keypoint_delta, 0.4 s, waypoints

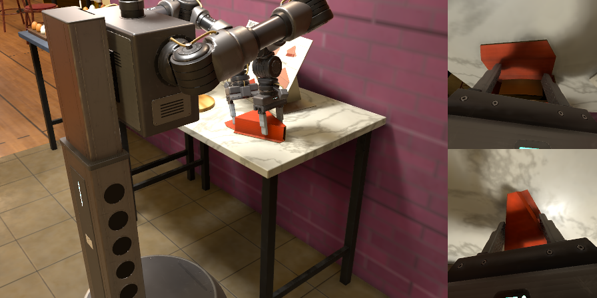R 152 667 1439, 10 99 -11, -76 0 -65, 63. L 70 680 1546, 15 91 -39, 94 0 35, 79. Base. Camera 1497, -1 46 89, 100 2 0

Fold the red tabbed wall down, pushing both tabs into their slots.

R510506490473504523480503529 L495491509459504495534503523 B500500500
